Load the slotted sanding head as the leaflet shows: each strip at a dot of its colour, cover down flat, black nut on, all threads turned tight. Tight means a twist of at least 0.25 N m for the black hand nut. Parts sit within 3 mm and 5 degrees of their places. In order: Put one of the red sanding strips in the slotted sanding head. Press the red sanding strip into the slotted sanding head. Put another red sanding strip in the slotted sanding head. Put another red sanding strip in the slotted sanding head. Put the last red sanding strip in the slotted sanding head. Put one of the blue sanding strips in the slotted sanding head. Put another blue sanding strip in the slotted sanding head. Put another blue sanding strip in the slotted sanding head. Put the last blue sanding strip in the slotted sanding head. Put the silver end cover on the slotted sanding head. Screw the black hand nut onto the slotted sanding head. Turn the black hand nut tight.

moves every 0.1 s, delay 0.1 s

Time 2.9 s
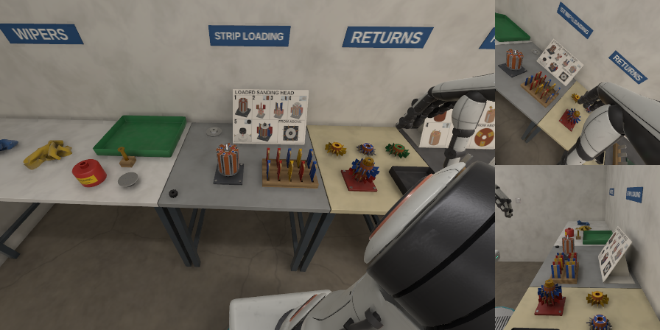C544 R611574354501600500491500600136t521485675i530648677m506649678r482650673l460647646e536529263

hold
B505501496
B518505488
R499500502 B533509478
B544512470
B546512469
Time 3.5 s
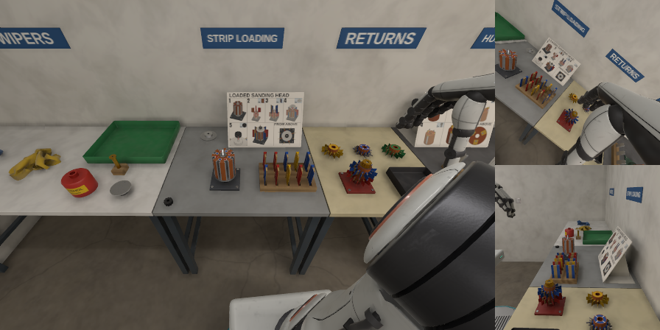C544 R611574355500600501491499600136t521484675i530648677m506649678r482650673l460647646e537529261

B540511472
B527508481
B510503492
hold
hold
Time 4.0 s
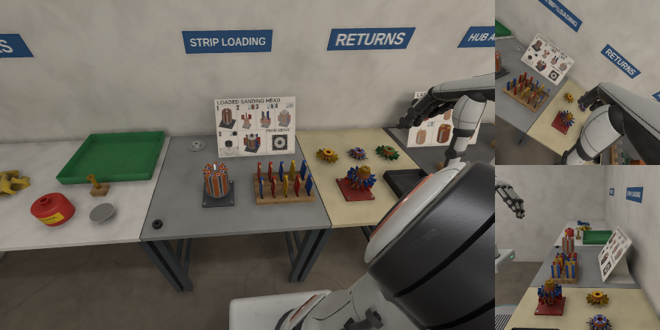C544 R611574354501600500491500600136t521484675i530648677m506649678r482650673l460647646e537529263

hold
hold
hold
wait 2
Ri501500500r500497501
Ri502500500m501500500r500465500l501486506
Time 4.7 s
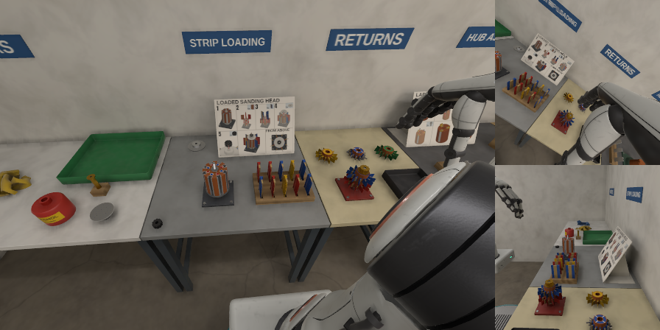C544 R611574354500600500491500600136t521484675i530648677m506649678r482650673l460647646e536529263

Ri503500500m502500500r501423476l505444506
Rm503500500r503418439l510413476
Rr504449425l508429440
Rr502485449l504467438
Ri501500500r501499480l501497464
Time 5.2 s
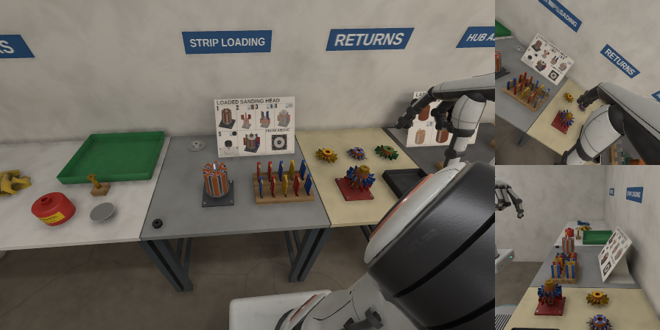C544 R611574354501600500491500600136t521484675i533648677m509649678r485558615l469558623e536529263

Rr500501496l501501492
R499501500t500503501i500494501m500497500r500500498l501501495
R496503502500499500500t500509501i500488501m500491500
R493506505500498500500t500511501i500486500m500488500l500501497
R489509508500496500500t500512500i500489500m500488500
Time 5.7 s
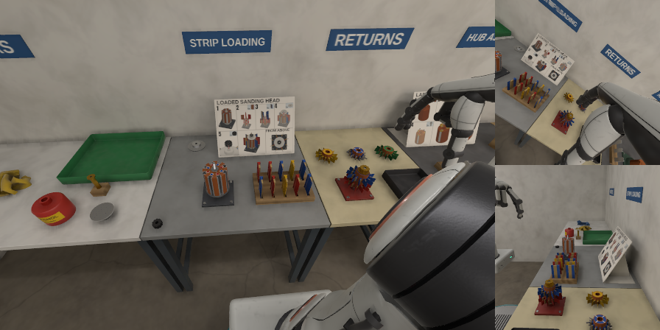C544 R610575355500600500491500600134t521488676i533641678m509645678r486557594l470555585e536529263

R488512509500493500500t500511500i500489500m500488500
R487513510500490500500t500512500i500487500m500488500
R486514510500489500500t500513500i500488500m500488500
R486513510500489500500t500512500i500488500m500488500
R486513510501489501500t500511500i500488500m500488500
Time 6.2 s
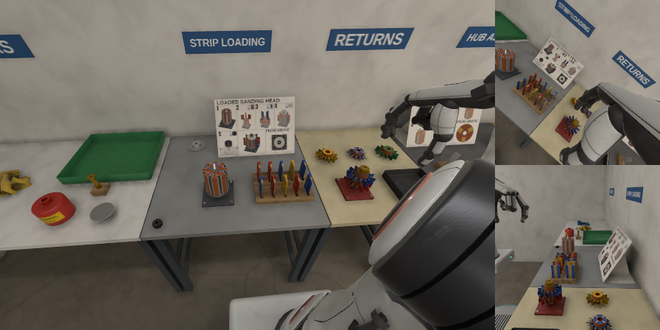C544 R604582360501600500476501597094t522508677i533620678m509625678r486557594l469555585e537529264

R486514510501489501500t500510500i500488500m500488500
R486514510500489500500t500510500i500488500m500488500
R486513510500489500500t500510500i500488500m500488500
R486513510500490501500t500510500i500488500m500488500
R486513509500490501500t500510500i500488500m500488500
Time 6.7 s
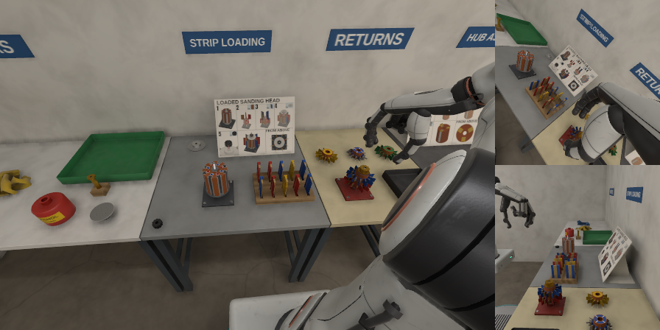C544 R596589365501600500456501590058t521524677i533601678m509606678r486557594l469555585e541529267

R486513510501489501500t500510500i500488500m500488500
R486513510501489500500t500510500i500494500m500488500
R486513510500489500500t500511500i500495500m500495500
R486513509500489501500t500511500m500495500
R487513510500489501500t500503499i500496499m500497499r500500499l501500499
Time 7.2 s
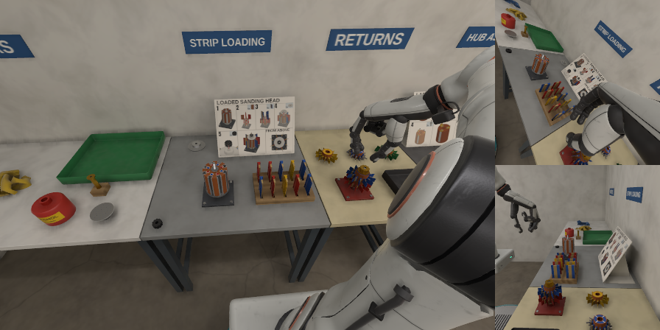C544 R589597371501600500439501579026t522540677i534587678m509588678r486557594l469555585e544530271

R487513510500489500500t501513496i499492498m500490497r500501497l501501497
R486512510501490500500t499500500i500500499m500499500r500500501l501500500
R485513509501490501500t500509498i499498499m500497499r500500499l500500499
R486513509500489501500t499495502i501505501m500504501r500500502l500499502
R487514510500489501500t501500500i500501501m501500500l500500501
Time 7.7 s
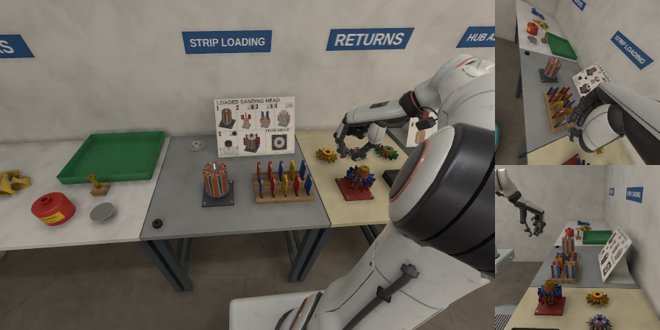C544 R581604377501600500424500565012t521550675i533582677m509583677r486557593l470556584e548531277

R486514510500489500500t501506498i500497499m500497499r500501497l501501498
R486513509500489500500t500499501i500501501m500502501r500500501l501500500
R486512509500489500500m500503501r500500501l500500501
R487513510500489501500
R486514510501489501500i500501500
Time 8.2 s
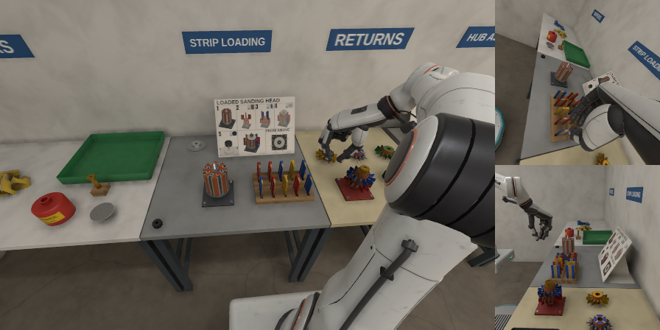C544 R574612382501600500412501547013t522550676i533584678m509584677r486557593l470555584e551533285

R486513509501489500500
R486513509500490500500
R486514509500489500500
R486514510500489501500
R487513509500489501500
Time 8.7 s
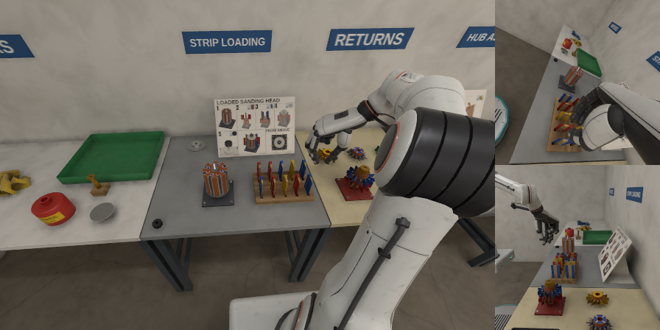C544 R566620388501600500404501527016t521548677i533585678m509585678r486557594l469556585e553536294

R487513509500489500500
R486513509501489500500
R487514509501490500500
R487515508500489500500
R487514509500489501500
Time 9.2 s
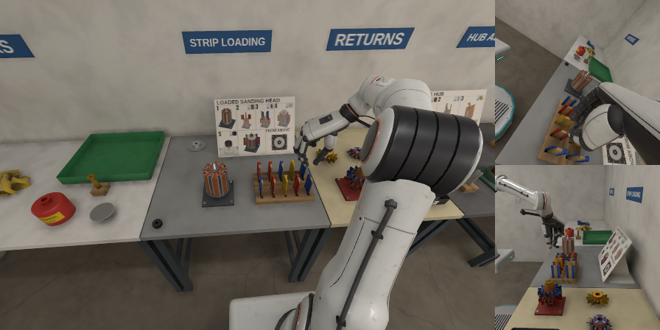C544 R559627393501600500400501507016t521548677i533585678m509585678r486557594l469556585e554540303

R487514509500491501500
R489515507500493500500
R491514505
R495512503501499500500
R498509500
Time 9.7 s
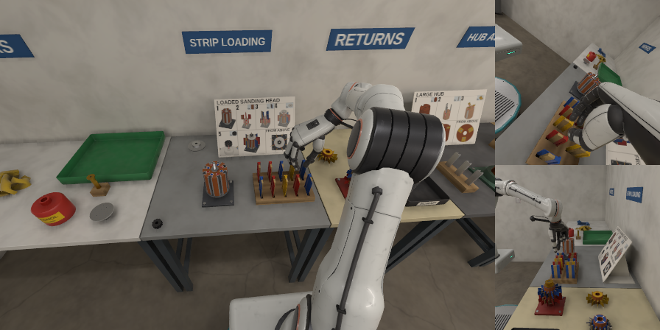C544 R553636398501600499400501491016t521548677i533585678m509585678r486557594l469556585e554545311

R500506499
hold
R500501499
hold
hold
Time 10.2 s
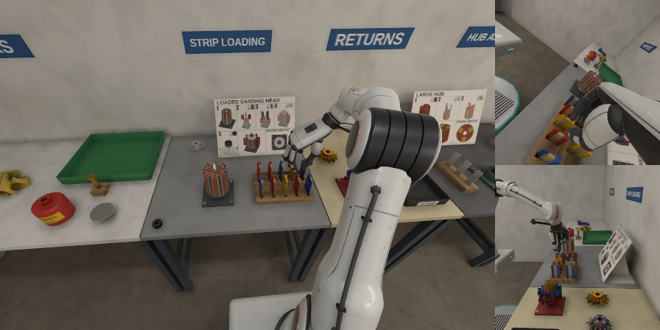C544 R552639398500600500400500491016t521548677i533585678m509585678r486557594l469556585e554546312

hold
hold
R500498498
hold
R500498498
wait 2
R500501499
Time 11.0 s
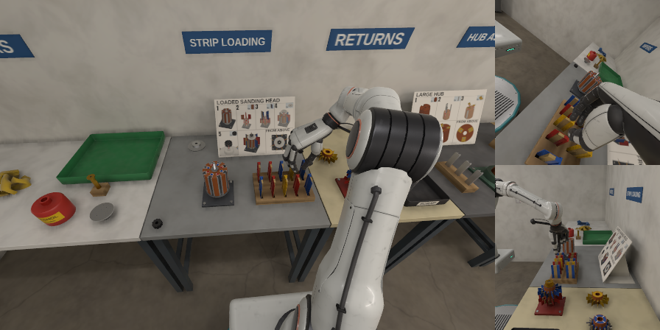C544 R552639398500600500400500491016t521548677i533585678m509585678r486557594l469556585e554545312

R502510497
R504521496
R505526495
R504525495
R503521497
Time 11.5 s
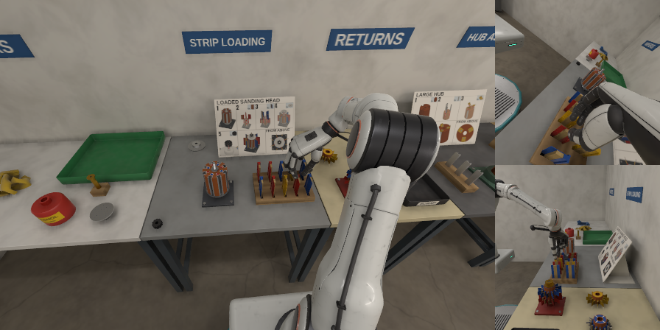C544 R554648397500600500400500491016t521548677i533585678m509585678r486557594l469556585e555547314

R501518498
R500514499
R500509499
R500503499
hold
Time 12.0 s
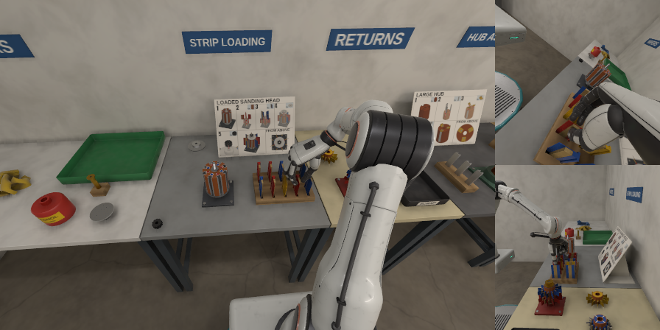C544 R554656396500600500400500491016t521548677i533585678m509585678r486557594l469556585e556549316

hold
R500500499t500503500i500497500m500498500
R500501499t500505500i500495500m500495500
Rt500505500i500495500
Rt500505500i500494500m500495500
Rt500500499i500494500m500495500
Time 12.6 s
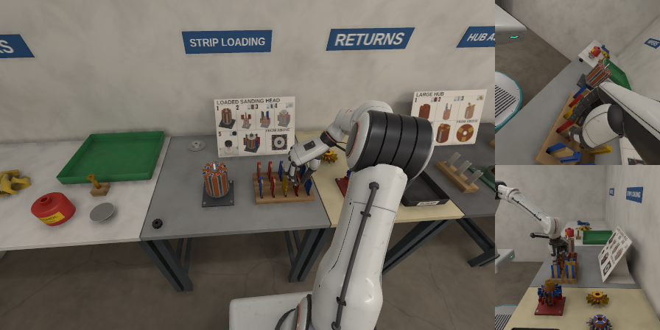C544 R555657396500600500400500491008t521552677i533581678m509581678r486557594l469556585e556549316

Rt500501500i500498500m500499500
Rt501515495i499494497m499495497r500500498l501500498
R500497499t503530489i497490495m499491494r500500496l501500496
R500485499t504537484i496484493m499485492r500500496
R499471500r500500496l501501496
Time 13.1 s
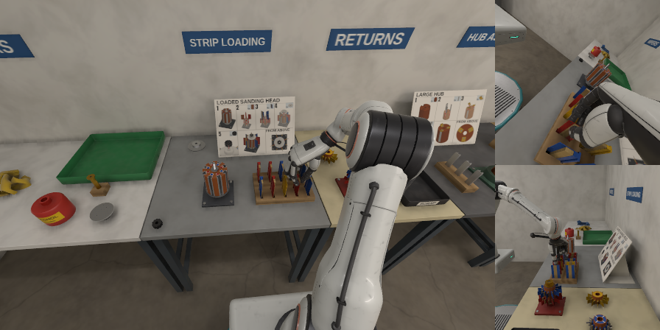C544 R555656396500600500400500491003t521554676i534578678m509579677r486557592l470556583e556549316

R497460501499501499500m499484492r500500496l501501496
R494456502498502497500t504533486i497483493r500500496
R487455503496504495500r500501496l500501497
R480457502495506493500r500501496l500501497
R474461501495508491500
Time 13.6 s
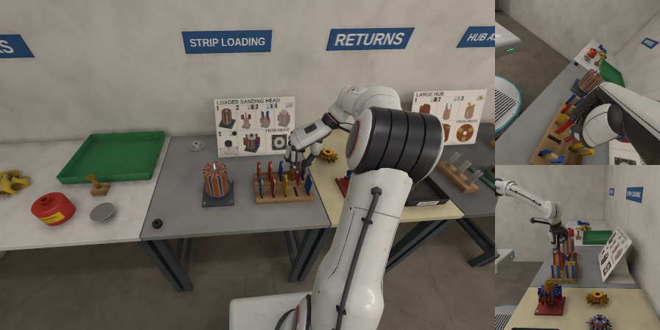C544 R552637397504600498400504495002t521555676i534578678m510579677r486557585l470557577e552544311

R472467501495510490500r499501496l500501497
R469473501496511489500
R469478501498512490500
R468480500499512491500t504534486r500502499l500501499
R469482500500512492500
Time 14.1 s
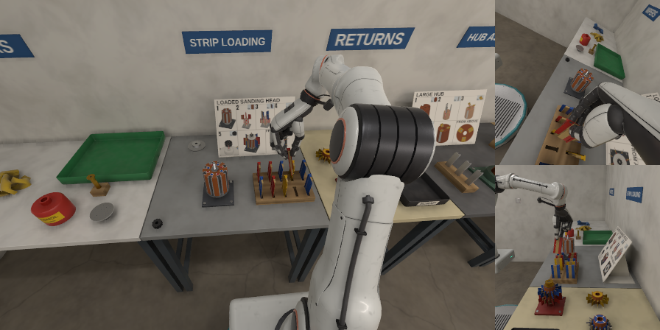C544 R538620398522597487404523513002t521555676i534578678m510579677r486558581l469559573e543540305

R467484501502512493500
R466485501503513494500r499502499
R466485500503513495500
R466486500504512496500
R465487500505512497500
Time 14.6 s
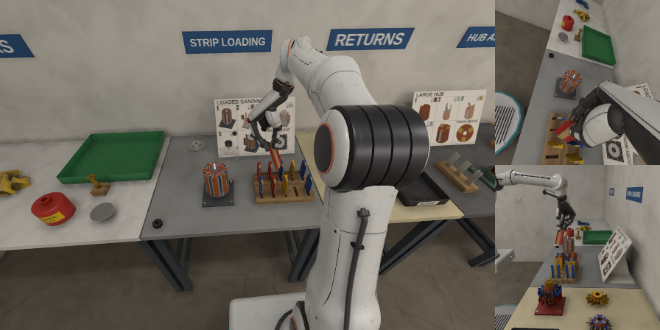C544 R520611398531593482413535536002t522555676i534578678m510579677r485561580l469560573e536537300

R464487499506513498500
R463487499506513499500
R462487499506512501500
R461488498507512502500
R462488497508512503500
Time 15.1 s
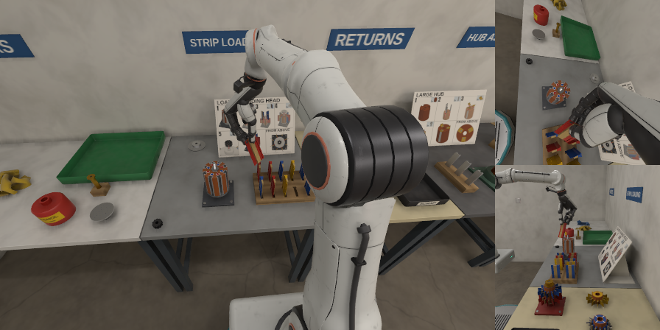C544 R499605399530594483426534558002t522555676i534578678m510579677r485561579l469560573e531535294

R462489496507512504500t505533486
R460490495507512505500
R460492495507511506500
R461493494507510507500
R461496493507510508500
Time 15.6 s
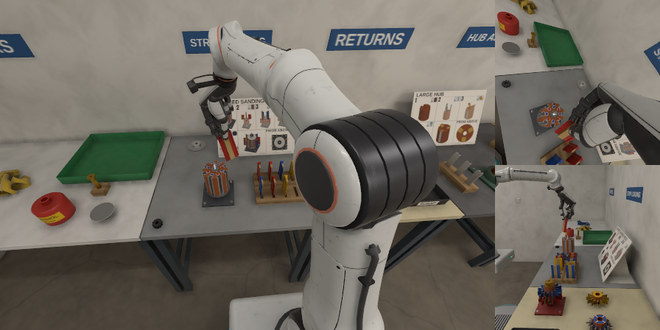C544 R477600398520597489440521577002t522555676i534578678m510579677r485561579l469560573e528533287

R461500491507509509500
R461508490506508509500
R466516490505507509500
R477525491504505508500
R489528492502502505500
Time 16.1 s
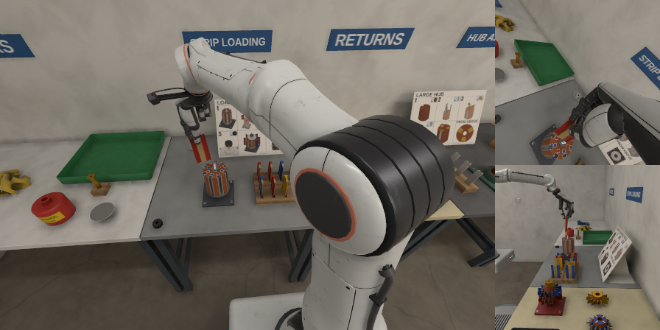C544 R455602394504600497452504588002t522555676i534578678m510579677r485561579l469560573e527532282

R497524495501501503500
R501518498
R502508499
R502502499
hold
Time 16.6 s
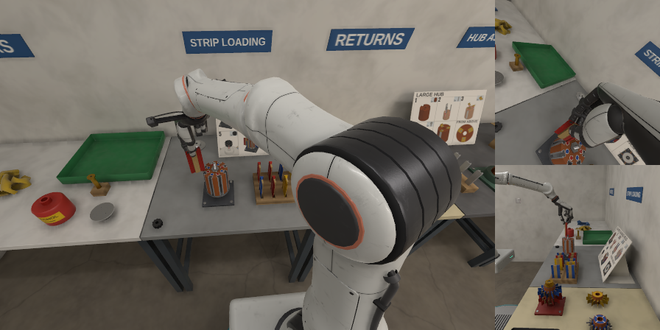C544 R451613392499600499454500589002t522555676i534578678m510579677r485561579l469560573e527531280

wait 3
R502499500
hold
hold
R502499499
R502503500
R501507501
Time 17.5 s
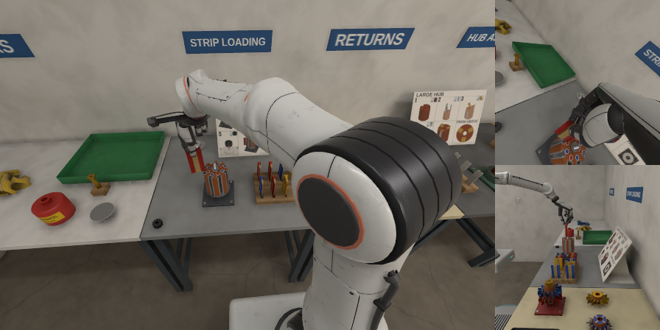C544 R451614392499600499454500589002t522555676i534578678m510579677r485561579l469560573e527531280

R501508501
R501505499
R502504499
R501505499
R501506499
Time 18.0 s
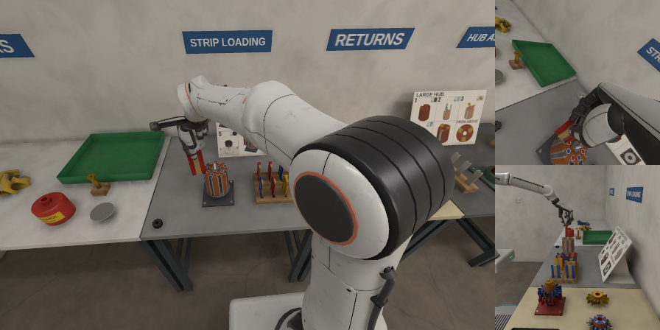C544 R451617393499600499454500589002t522555676i534578678m510579677r485561579l469560573e527532281

R501506499
Rt506533485m497483491
hold
hold
R503505497502501501500
